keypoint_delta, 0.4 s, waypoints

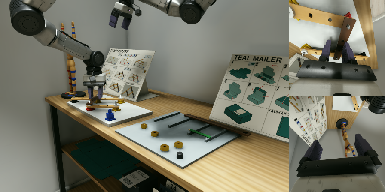R -128 -60 1193, -35 93 13, -50 -6 -86, 94. L -232 265 1031, 0 100 1, -100 0 6, 33. Camera 336, 0 25 97, 100 1 0

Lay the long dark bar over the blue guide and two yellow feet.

R500500500 L633488434499501488498501510
